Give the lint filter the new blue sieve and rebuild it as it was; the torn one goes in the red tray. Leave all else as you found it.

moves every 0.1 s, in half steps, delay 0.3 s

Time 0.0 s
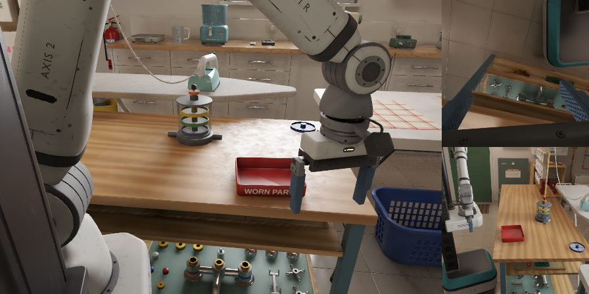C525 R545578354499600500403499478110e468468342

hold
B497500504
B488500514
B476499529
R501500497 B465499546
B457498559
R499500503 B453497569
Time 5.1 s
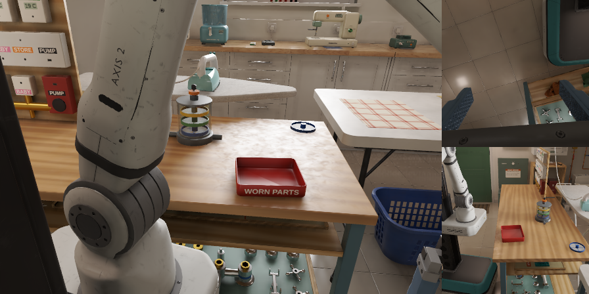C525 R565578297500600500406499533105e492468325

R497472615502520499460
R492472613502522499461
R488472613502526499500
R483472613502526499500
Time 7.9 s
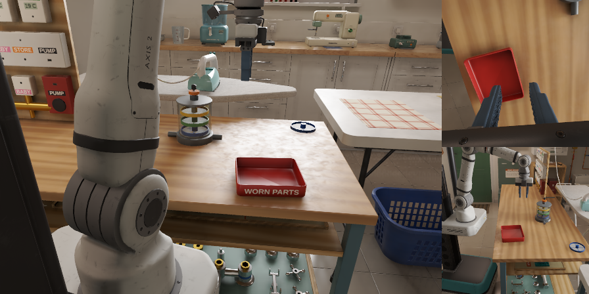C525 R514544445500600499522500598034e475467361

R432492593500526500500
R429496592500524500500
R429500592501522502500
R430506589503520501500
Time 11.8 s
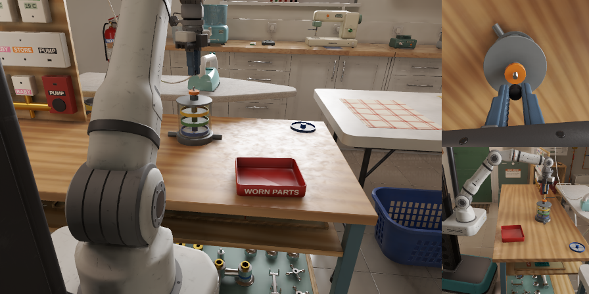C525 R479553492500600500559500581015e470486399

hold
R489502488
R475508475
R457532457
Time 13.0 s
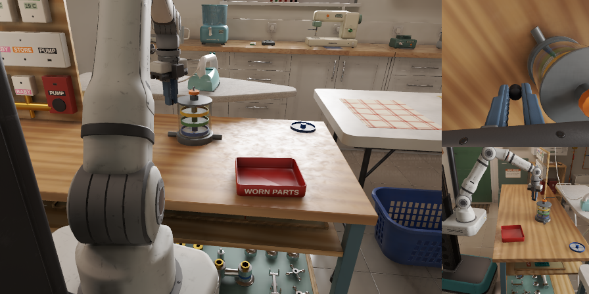C525 R461574474500600500559500581015e463478389

R451594454
R461590464
R475580475
R489556488
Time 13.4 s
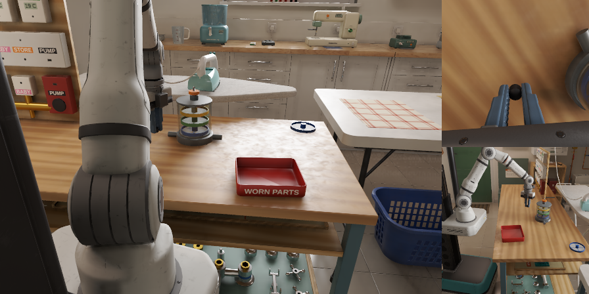C525 R449595462500600500559500581015e457478389

R495534496
hold
R500504500500498500519
hold
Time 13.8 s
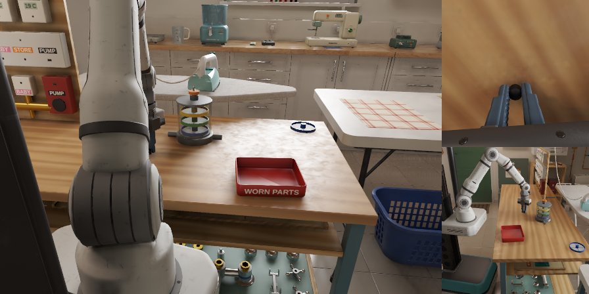C525 R445608458500600500559500581015e455482394

R500504500500500500500
hold
hold
hold
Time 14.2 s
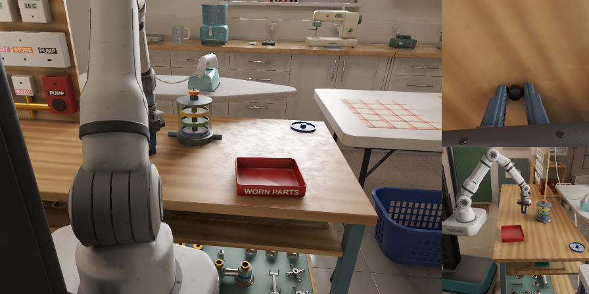C525 R445608458500600500559500581026e455482395

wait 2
R499470498500502500519
R500436500500504500500
R501402502500512500500
R506388503500520500500
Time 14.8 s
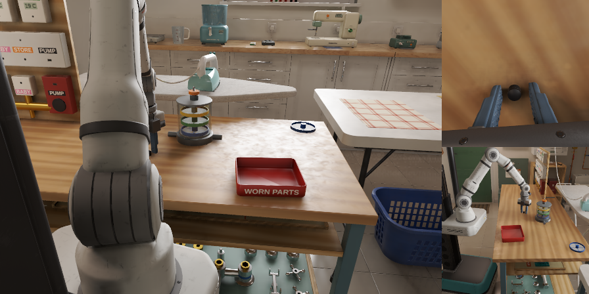C525 R445608458500600500559500581034e455481394

R514382513500528500500
R525384521500532500500
R537394535500536500500
R547404545500538500500
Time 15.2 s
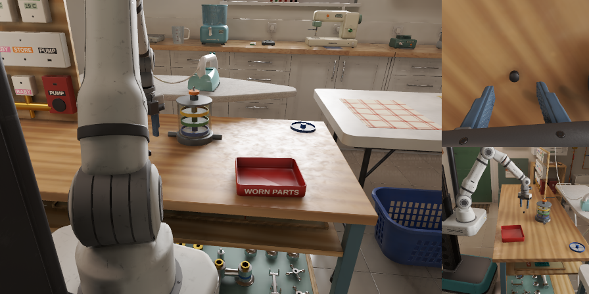C525 R446592459500600500565500576053e456476385

R557416556500540500500
R566428565500540500500
R574444572500538500500
R579456576500536500500
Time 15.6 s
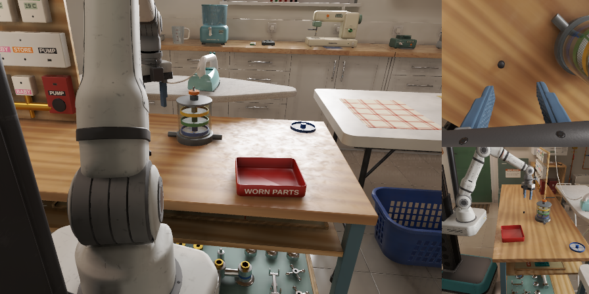C525 R452570465500600500581500558053e460473380

R580476578500532500500
R576494575500528500500
R557520556500520500500
R533534532502514499500
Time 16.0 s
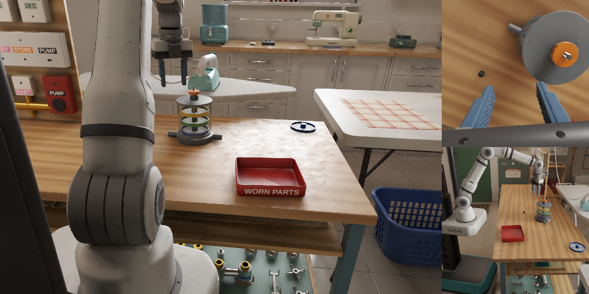C525 R468556482500600500595500531053e466480392

R511526512
R504510503
R500500500500500500500
R500500500
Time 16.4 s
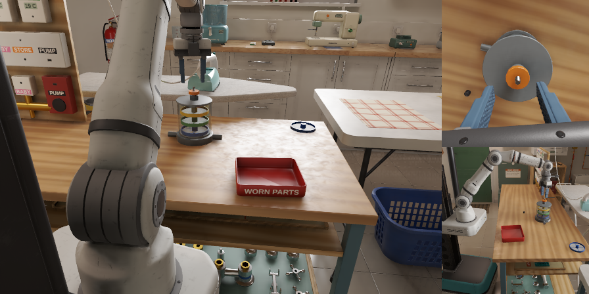C525 R478560492500600500598500518053e470486400

hold
R500510500
R499528498
R497540499
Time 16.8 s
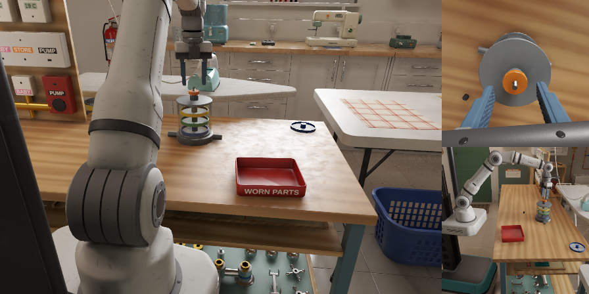C525 R479561492500600500598500518053e470486400

R498538501
R500528500
hold
hold
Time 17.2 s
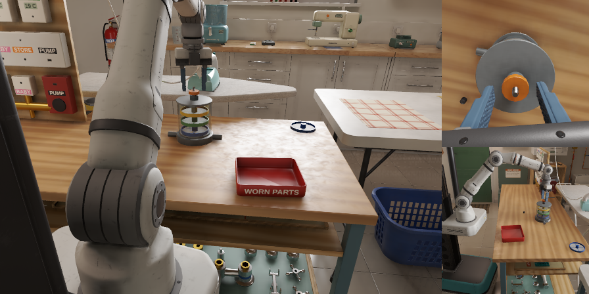C525 R478566492500600500598500518053e470487401

hold
R500500500500500500460
R500500500500500500460
R500500500500500500460
R499498498500500500460
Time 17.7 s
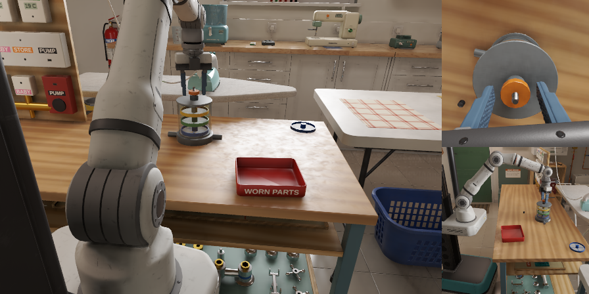C525 R479569492500600500598500518053e470487402

R499498498500500500465
hold
hold
hold
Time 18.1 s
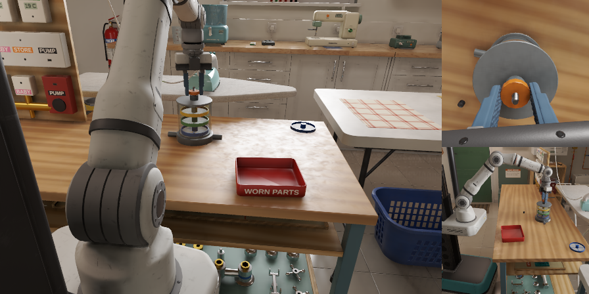C525 R478569492500600500598500518034e470488402

R500498500500454500500
R500498500499408498500
R500498500499384498500
R499498498499384498500
R499498498500382500500
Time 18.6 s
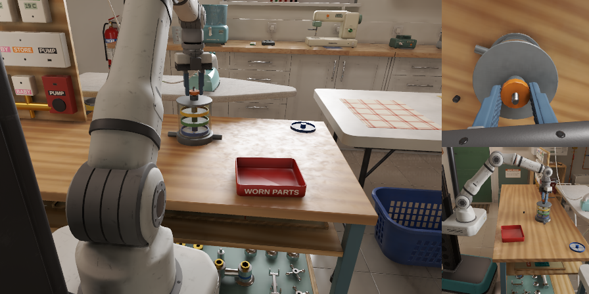C525 R479569492500600500589500546034e470488402

R499498498500382500500
R499498498500382500500
R499498498500384500500
R499498498502382499500
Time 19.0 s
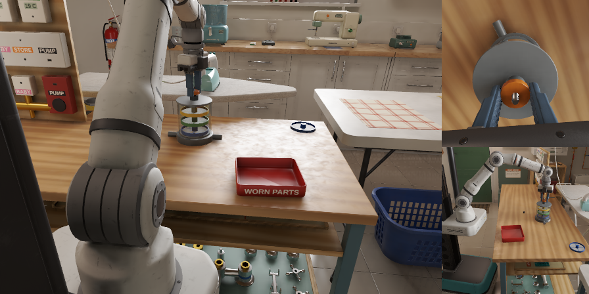C525 R479569492500600500536500593034e470488402

R499498498502382499500
R499498498499382498500
R499496498499384498500
R499496498499382498500
